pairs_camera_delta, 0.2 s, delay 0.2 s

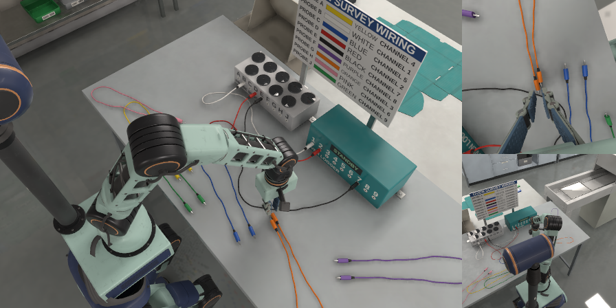R 121 156 1191, 2 55 84, -90 38 -23, 16. Base. Camera 1134, -2 -55 -84

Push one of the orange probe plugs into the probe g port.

position x=-2 y=+8 z=+22 rotation rx=-0.1 ry=+0.3 rz=+0.4 grip=+1 | base forward=+0 left=+0 turn_left=+0.0
